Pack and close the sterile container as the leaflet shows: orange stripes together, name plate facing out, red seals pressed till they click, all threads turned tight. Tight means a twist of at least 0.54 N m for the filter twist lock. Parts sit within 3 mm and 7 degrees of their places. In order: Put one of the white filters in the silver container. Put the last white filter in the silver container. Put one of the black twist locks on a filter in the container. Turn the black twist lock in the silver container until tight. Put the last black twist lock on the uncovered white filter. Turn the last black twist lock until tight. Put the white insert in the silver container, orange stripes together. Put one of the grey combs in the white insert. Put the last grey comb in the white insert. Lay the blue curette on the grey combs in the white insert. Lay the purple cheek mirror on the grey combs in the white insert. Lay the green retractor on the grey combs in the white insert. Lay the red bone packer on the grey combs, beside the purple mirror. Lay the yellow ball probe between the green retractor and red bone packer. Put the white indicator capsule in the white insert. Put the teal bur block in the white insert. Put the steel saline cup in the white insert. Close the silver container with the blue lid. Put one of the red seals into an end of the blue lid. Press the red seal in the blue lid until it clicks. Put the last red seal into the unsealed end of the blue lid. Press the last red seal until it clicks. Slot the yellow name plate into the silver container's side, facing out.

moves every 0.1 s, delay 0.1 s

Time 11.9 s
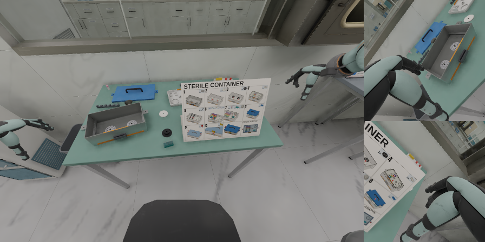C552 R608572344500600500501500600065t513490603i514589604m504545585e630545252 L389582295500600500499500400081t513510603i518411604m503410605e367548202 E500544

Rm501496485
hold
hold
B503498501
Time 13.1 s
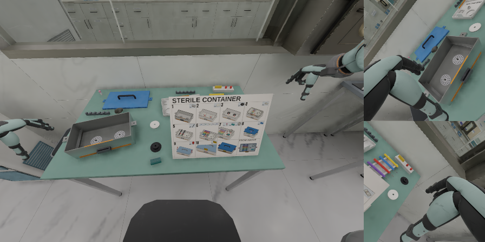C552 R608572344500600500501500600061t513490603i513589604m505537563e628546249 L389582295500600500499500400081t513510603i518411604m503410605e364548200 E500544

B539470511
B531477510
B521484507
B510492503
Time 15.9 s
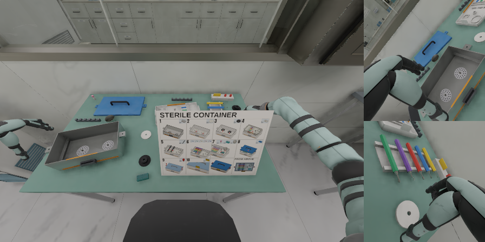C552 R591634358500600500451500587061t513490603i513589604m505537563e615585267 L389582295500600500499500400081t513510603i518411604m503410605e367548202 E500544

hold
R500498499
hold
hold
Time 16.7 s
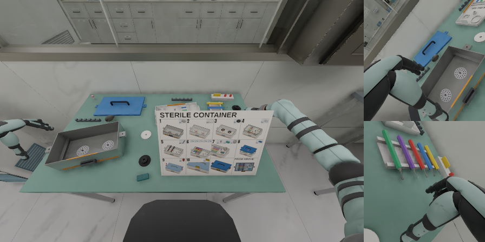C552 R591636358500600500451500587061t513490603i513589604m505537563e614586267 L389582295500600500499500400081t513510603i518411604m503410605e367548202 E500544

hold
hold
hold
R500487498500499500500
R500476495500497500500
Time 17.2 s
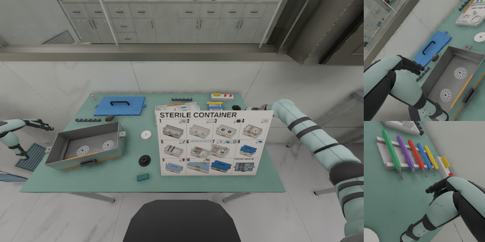C552 R591636358500600500451500587061t513490603i513589604m505537563e614586267 L389582295500600500499500400081t513510603i518411604m503410605e367548202 E500544

R502471484500490500500
R504472471500483500500
R506482461500477500500
R507497457500473500500
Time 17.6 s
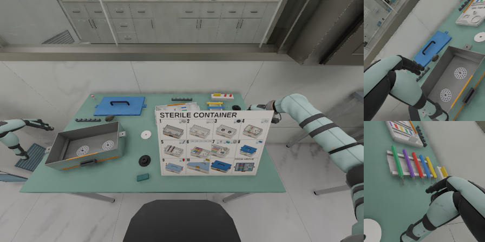C552 R592625351501600500439500579061t513490603i513589604m505537563e620581262 L389582295500600500499500400081t513510603i518411604m503410605e367548202 E500544

R506514462500476501500
R505526471499481501500
R502528483499489500500
R501522494
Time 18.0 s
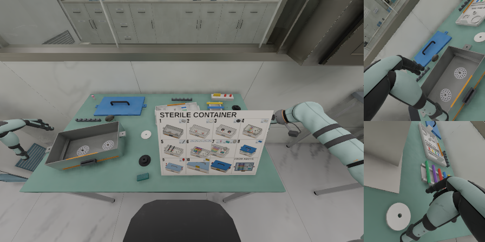C552 R594630336500600501415500553061t513490603i513589604m505537563e623582253 L389582295500600500499500400081t513510603i518411604m503410605e367548202 E500544

R500512498
hold
hold
hold
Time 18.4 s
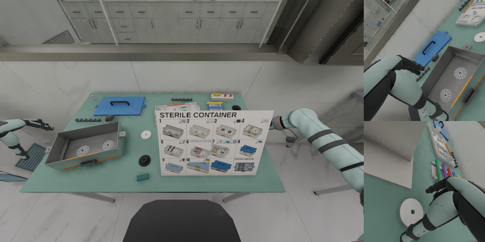C552 R595636334500600500414500551061t513490603i513589604m505537563e622585253 L389582295500600500499500400081t513510603i518411604m503410605e367548202 E500544

R500505499500499500500
R499511500
R499511500
R500508499500500501500
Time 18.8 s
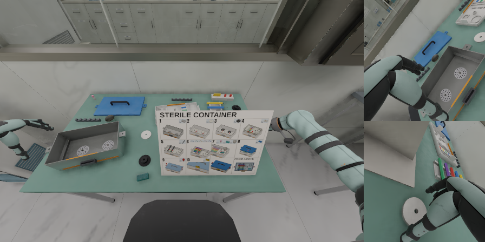C552 R594640334500600500413500550061t513490603i513589604m505537563e621586253 L389582295500600500499500400081t513510603i518411604m503410605e367548202 E500544

R500507499
R500505499500500500500
R500502499
hold
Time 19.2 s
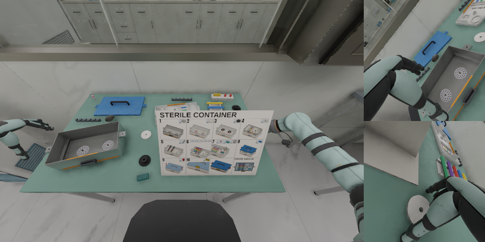C552 R594643334500600500413500550061t513489603i513589604m505537563e620588253 L389582295500600500499500400081t513510603i518411604m503410605e367548202 E500544

hold
R502502500
R502504500
hold
Ri499499500
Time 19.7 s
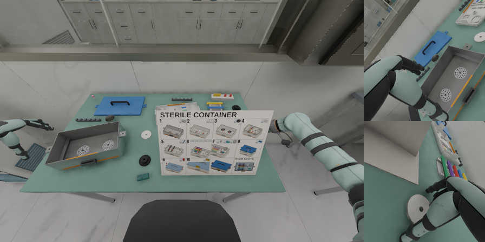C552 R595643335500600500413500550062t513489603i513589604m505537563e620589254 L390582296500600500499500400081t513510603i518411604m503410605e367548203 E500544

R502504500
hold
Rt499502500
R502503499t499504501i499492502
R501501500t499507502i499489499
R501500500t499510500
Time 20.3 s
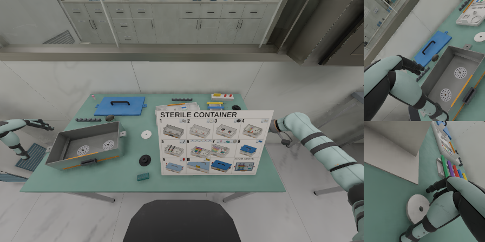C552 R595643335500600500413500550062t513489603i513589603m505537563e620589254 L390582296500600500499500400081t513510603i518411604m503410605e367548203 E500544

Rt499510499i500489496
Rt499509498i500492495
R500503499500500500500t499510495i500495494
R500504500t500508495i500496494
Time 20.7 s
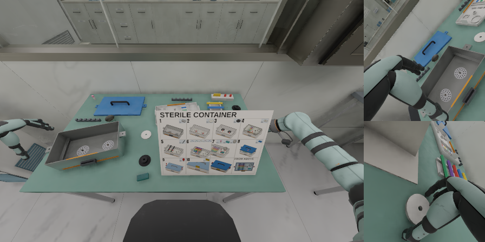C552 R595643335500600500413500550048t513496602i513576600m505537563e619588254 L389582296500600500499500400081t513510603i518411604m503410605e367548203 E500544

R499505500t500508494i500496494
R499504499t500507493i500496495
R500504499t500506494i500496498
R500504499t501505496i501495499
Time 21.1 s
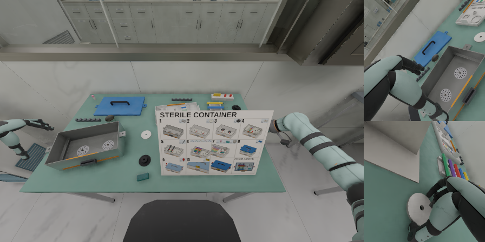C552 R595644335501600499413501550036t512505595i513570592m505537563e619589254 L389582296500600500499500400081t513510603i518411604m503410605e367548202 E500544

Rt500501502i500498500m500500499
Rt500503503i501496500m500500498
R500502499m500500497
R501503499t501505499i501494499
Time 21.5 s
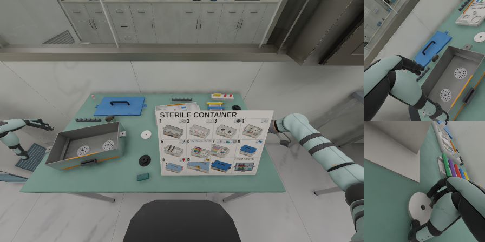C552 R594645335500600500413500550034t512507593i513569591m505537562e619590255 L390582295500600500499500400081t513510603i518411604m503410605e367548203 E500544

Rt500505499m500500497
R501502499
R501500498
Rm500500498
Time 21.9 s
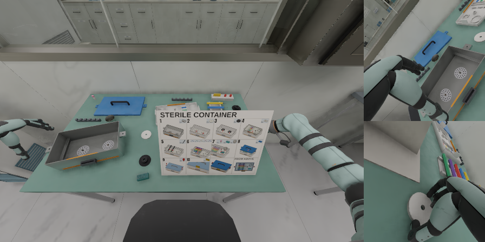C552 R594645335500600500413500550033t513507593i513568591m505537558e619590255 L390582296500600500499500400081t513510603i518411604m503410605e367548203 E500544

R501499499
R501498499
R501497499
R500496499t501506499i500494499
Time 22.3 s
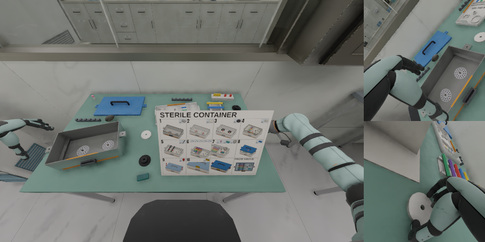C552 R595645335500600500413500550033t512507593i513568591m505537557e619589254 L389582295500600500499500400081t513510603i518411604m503410605e367548202 E500544

R500495499
R500494499t501507499m500500498
R500495499i501493499
hold
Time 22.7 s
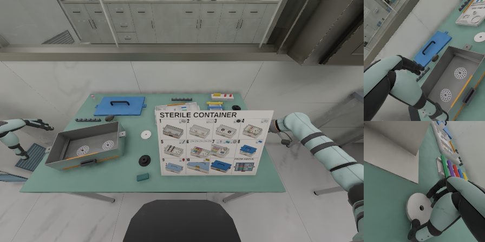C552 R594643335500600500413500550032t513508593i513567591m505537556e619588254 L389582295500600500499500400081t513510603i518411604m503410605e367548202 E500544

Rt500508499m500501498
hold
R500497499
R500487499
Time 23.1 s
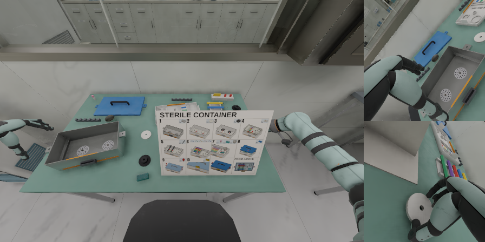C552 R594643335500600500413500550032t513508593i513568591m505538553e619588254 L389582295500600500499500400081t513510603i518411604m503410605e367548202 E500544

R500475499
R500463499
R500455499
R500452499
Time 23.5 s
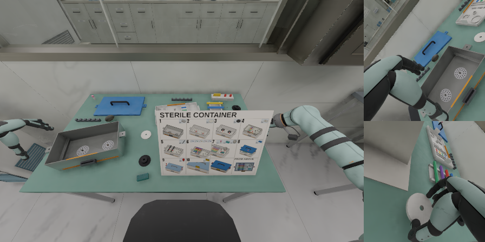C552 R594630335500600500413500550032t513508593i513568592m505538553e622583253 L389582295500600500499500400081t513510603i518411604m503410605e367548202 E500544

R500452499
R500452500
R500452500
R500452499
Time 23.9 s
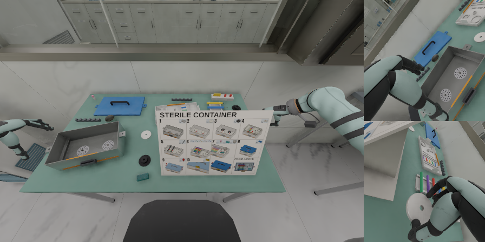C552 R595610335500600500413500550032t513508593i513568592m505538553e627572254 L389582295500600500499500400081t513510603i518411604m503410605e367548202 E500544

R500455498
R500464499
R500473499
R500485499
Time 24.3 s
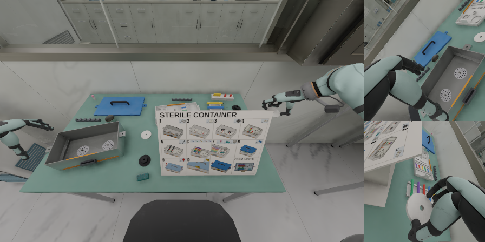C552 R594592335500600500413500550032t513508593i513568592m505538553e629562255 L389582295500600500499500400081t513510603i518411604m503410605e367548202 E500544

hold
hold
hold
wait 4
R500499499 B499503505
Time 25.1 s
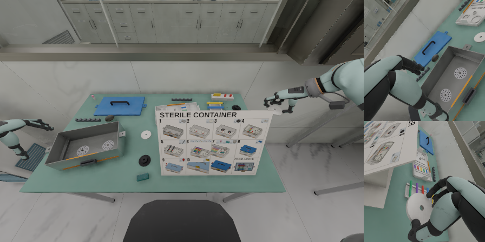C552 R594590335500600500413500550032t513508593i513568592m505538553e629560255 L389582295500600500499500400081t513510603i518411604m503410605e367548202 E500544

B495513518
B489525535
B485535549
B482541558
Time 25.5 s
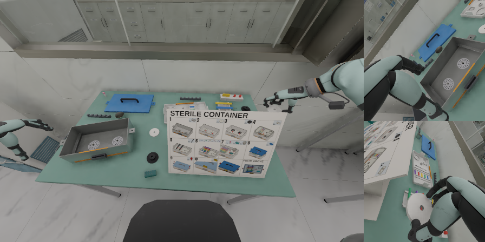C552 R593591334499600499413499550032t513508593i513568592m505538553e629560252 L388581295499600500499500400081t513510603i518411604m503410605e366548204 E500544

R495496497t501508500i501492498 B482541558
B484536551
B489527538
B494514521
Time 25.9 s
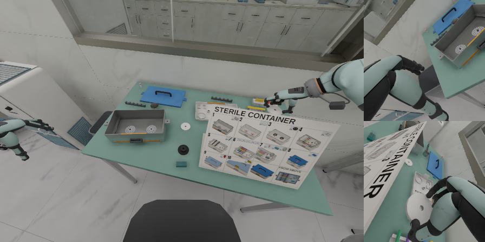C552 R595589334501600500413501550032t513508593i513567591m505538553e634560254 L390583295501600500499500400081t513510603i518411604m503410605e371548205 E500544

B498508512
B498514519
B496527536
B494539551
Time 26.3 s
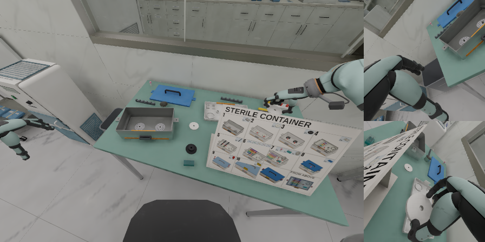C552 R593592335499600499413499550032t513508593i513567591m505538553e627560253 L389581295499600500499500400081t513510603i518411604m503410605e364547204 E500544

B494545558
B494545558
B494539551
B496528537
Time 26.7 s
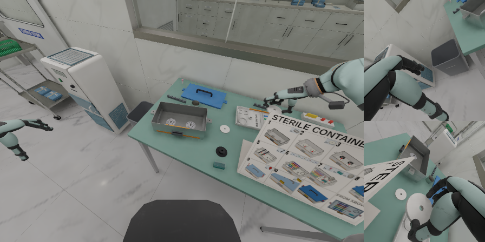C552 R595589334501600500413501550032t513508593i513567591m505538553e635560252 L390583295501600500499500400081t513510603i518411604m503410605e372548204 E500544

B498513519
B500507511
B502515520
B504529537
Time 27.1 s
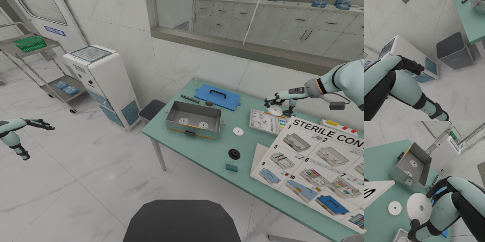C552 R595591335499600500413500550032t513508593i513567591m505538553e629560255 L390581296500600500499500400081t513510603i518411604m503410605e366548204 E500544

B505540551
B505545558
B505544557
B504538549
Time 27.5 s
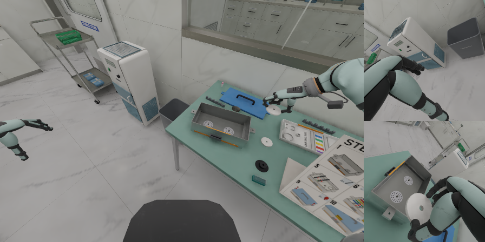C552 R594590334500600499413501550032t513508593i513567591m505538553e633560251 L389583295501600500499500400081t513510603i518411604m503410605e370548203 E500544

B503527535
B501512517
hold
hold
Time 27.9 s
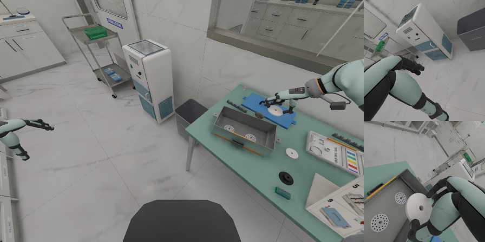C552 R596590334500600500413501550032t513508593i513567591m505538553e631560255 L391583295501600500499500400081t513510603i518411604m503410605e369548202 E500544

hold
hold
hold
hold
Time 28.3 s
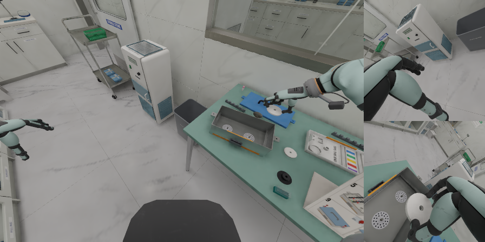C552 R594590335500600500413500550032t513508593i513567591m505538553e629560255 L389582295500600500499500400081t513510603i518411604m503410605e366548202 E500544

hold
hold
hold
R499507499500496500500
